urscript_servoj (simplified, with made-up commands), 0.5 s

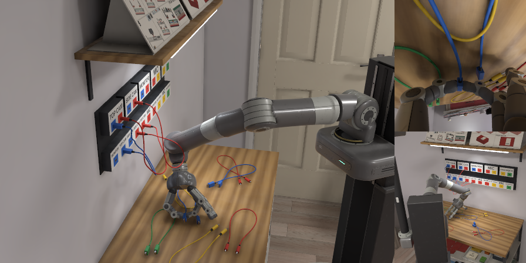R joints -2 82 -51 75 -61 -101 -9, 654 -147 805, 8 54 -84, -88 43 19, 5, tips 0 -16 156, 30 106 171, 0 12 159, -30 103 173. Torso joints 829. Base. Camera 1164 1232 1852, -34 -84 -42, -93 37 1
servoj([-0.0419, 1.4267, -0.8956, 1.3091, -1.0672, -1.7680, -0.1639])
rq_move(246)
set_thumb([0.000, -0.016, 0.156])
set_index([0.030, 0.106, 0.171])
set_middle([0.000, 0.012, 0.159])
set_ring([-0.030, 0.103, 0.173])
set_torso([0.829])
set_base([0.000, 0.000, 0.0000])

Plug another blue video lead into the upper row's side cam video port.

servoj([-0.0528, 1.3630, -0.9068, 1.3462, -1.0948, -1.7949, -0.1421])
rq_move(255)
set_thumb([0.000, -0.008, 0.153])
set_index([0.030, 0.099, 0.175])
set_middle([0.000, -0.003, 0.152])
set_ring([-0.030, 0.096, 0.176])
set_base([0.000, 0.000, -0.0002])
